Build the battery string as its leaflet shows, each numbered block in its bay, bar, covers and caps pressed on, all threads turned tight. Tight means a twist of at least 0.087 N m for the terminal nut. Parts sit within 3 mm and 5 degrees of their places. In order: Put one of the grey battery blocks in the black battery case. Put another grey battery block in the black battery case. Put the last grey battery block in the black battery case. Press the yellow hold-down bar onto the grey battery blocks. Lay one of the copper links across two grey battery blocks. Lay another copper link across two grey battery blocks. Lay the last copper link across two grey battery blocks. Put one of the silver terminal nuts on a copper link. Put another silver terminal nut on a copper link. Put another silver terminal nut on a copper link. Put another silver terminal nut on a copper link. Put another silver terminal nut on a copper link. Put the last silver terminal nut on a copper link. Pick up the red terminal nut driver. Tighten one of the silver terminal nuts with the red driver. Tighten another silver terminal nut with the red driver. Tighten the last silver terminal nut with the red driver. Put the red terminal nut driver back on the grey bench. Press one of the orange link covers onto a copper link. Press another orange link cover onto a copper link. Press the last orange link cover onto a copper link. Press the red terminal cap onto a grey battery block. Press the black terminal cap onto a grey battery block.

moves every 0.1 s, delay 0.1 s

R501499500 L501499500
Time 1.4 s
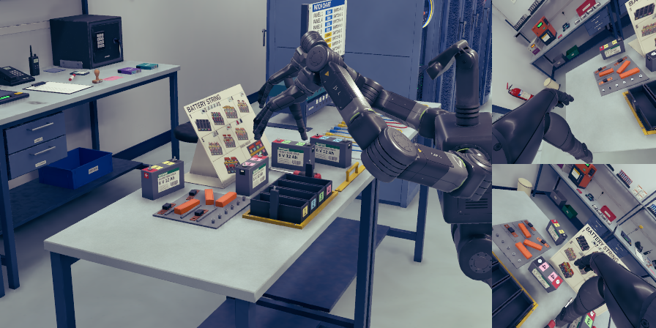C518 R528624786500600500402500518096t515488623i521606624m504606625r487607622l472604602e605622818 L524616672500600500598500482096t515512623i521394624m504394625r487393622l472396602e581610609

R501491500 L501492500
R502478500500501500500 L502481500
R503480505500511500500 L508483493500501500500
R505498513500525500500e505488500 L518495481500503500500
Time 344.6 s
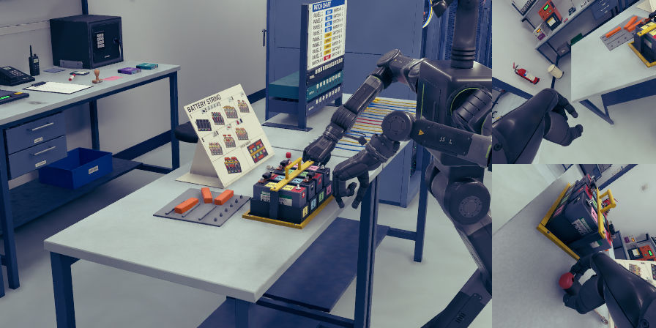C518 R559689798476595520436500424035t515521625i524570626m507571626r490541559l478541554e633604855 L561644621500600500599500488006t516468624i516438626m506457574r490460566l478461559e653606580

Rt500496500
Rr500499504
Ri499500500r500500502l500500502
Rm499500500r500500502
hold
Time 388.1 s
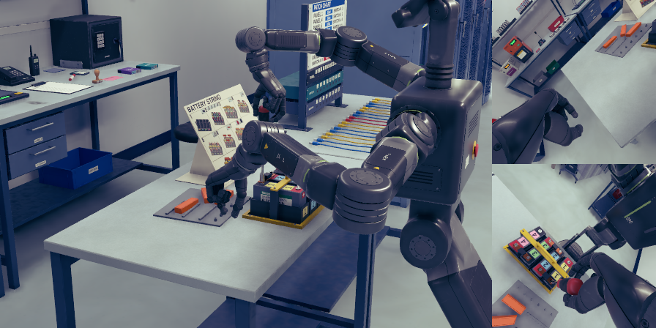C518 R514617726471595509591531472031t515524625i524570626m506570626r490540566l479539560e576571750 L491644609500600500581500441006t516468624i516438626m506457574r490460566l478461559e552606529

R500499497500555500500t501512497i499496499m500495498r500500497l500500497
R499499498499557500500t501514496i499492498m500493497l501500497e511493509
R499499498499558500500m500493498r500500497
R498499499500557500500t502513497m500492498r500500497l501501497
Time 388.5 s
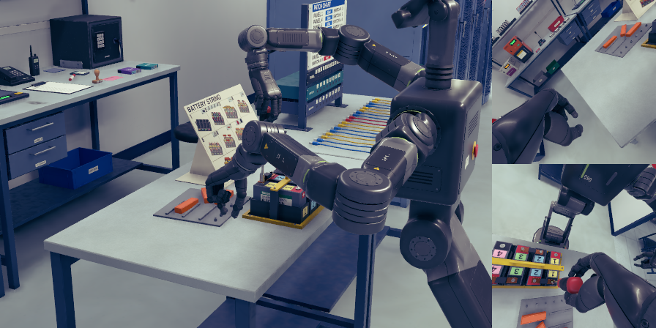C518 R514618726484595527549531418027t515527624i524568625m506569625r490540564l479539557e579570753 L491644609500600500581500441006t516468624i516438626m506457574r490460566l478461559e552606529

R498498500500557500500e518488510
R498498501500557501500r500500497l500500498
R498499502500557501500r500500497l500500498e520480505
R498499502500556501500
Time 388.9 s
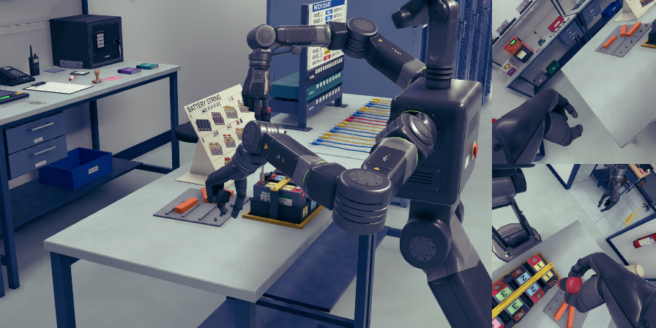C518 R514618726510595530472531409027t515526624i524568625m507569625r490540561l479540554e586565757 L491644609500600500581500441006t516468624i516438626m506457574r490460566l478461559e552606529

R498499503500557500500r500501497l500501498e516473494
R498499504500558500500
R499499504500558500500e511468481
R500499504500557500500r499501499l500501499e508468475
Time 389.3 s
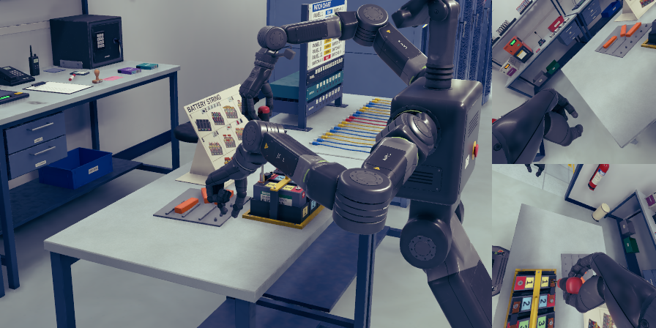C518 R513618726528595513414531459027t515526624i524568625m507568625r490541557l479540552e593555755 L491644609500600500581500441006t516468624i516438626m506457574r490460566l478461559e552606529

R502499504501556500500e503477478
R502499504500556499500e499491488
R502499504500555499500r500502499l500501500e494503497
R503499504500556500500e489509501
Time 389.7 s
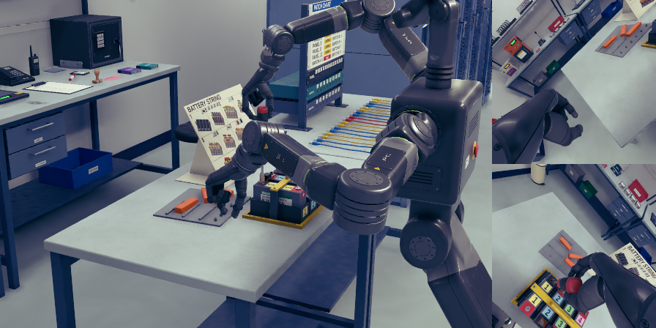C518 R513618726529595488411531534027t515526624i524568625m507568625r490542557l478541551e595546748 L491644609500600500581500441006t516468624i516438626m506457574r490460566l478461559e552606529

R503499504500558500500e486511500
R504499503499558499500e485508493
R504499501499557499500e484505488
R505499500500557499500e483505487
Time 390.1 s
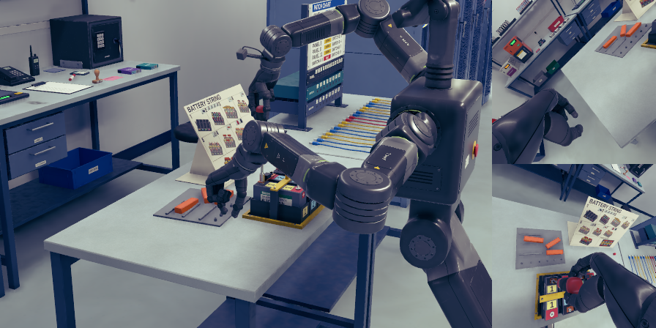C518 R513618727511595471465531588027t515526624i524568625m507568625r490543556l478542551e590549747 L491644609500600500581500441006t516468624i516438626m506457574r490460566l478461559e552606529

R505499500500558499500e483510492
R505499500499557500500e484511492
R505499500499557500500e486507489
R505499499499555500500e488504488
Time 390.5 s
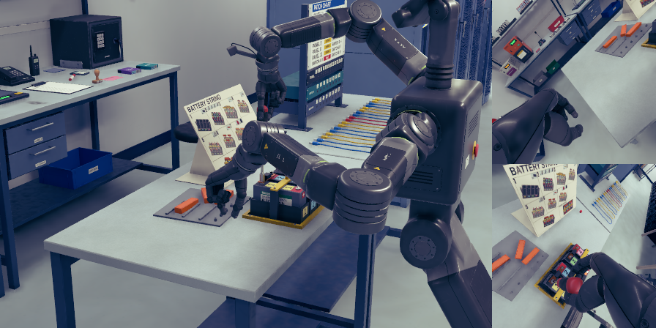C518 R514617727486595472541531586027t515526624i524568625m507568625r490543556l478542551e584552743 L491644609500600500581500441006t516468624i516438626m506457574r490460566l478461559e552606529

R503499499499536500500e492502492
R502499500499515500500
Rt501511497i499495499m499494498
Rt501509498i499496499m499495498
